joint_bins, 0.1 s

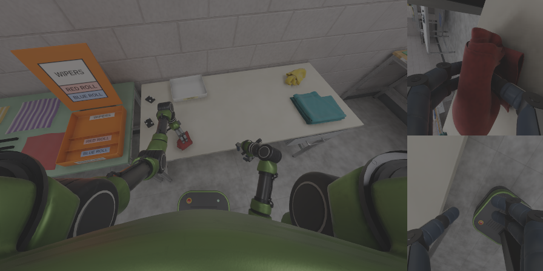R joints 15 -24 129 36 -75 123, 382 -231 882, 14 2 -99, -75 -65 -12, 43, tips 0 -30 145, 12 29 147, -12 29 147. L joints 0 24 62 12 -103 -142, 484 128 843, -70 -51 -50, 40 30 -87, 22, tips 0 20 143, 12 -19 145, -12 -20 145. Torso joints 658. Base. Head 0 62. Camera 97 0 1645, 47 0 -88, 0 -100 0

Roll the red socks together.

128 128 128 128 128 128 85 128 128 128 128 128 128 128 128 128 128 128 128 128 128 128 47 128 128 128 128 128 128 128 128 128 128 128 128 128 128 128
